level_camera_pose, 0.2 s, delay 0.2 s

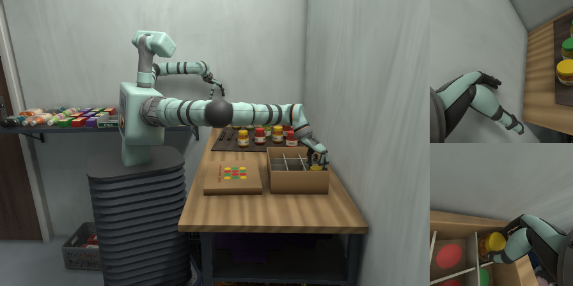R 335 461 1093, 0 100 1, 64 1 -77, 25, tips 13 14 104, 13 64 105, 5 38 52. L -2 360 2028, 0 100 0, -78 0 -63, 81, tips 13 10 103, 18 -89 104, 4 -90 105. Base. Camera 546, -1 31 95, 100 4 0
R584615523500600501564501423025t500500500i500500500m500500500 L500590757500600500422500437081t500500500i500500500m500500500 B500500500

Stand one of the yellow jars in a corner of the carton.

R584616523500600501564501423029t500497500i500503500 L511598741500600500414500449081m499500500
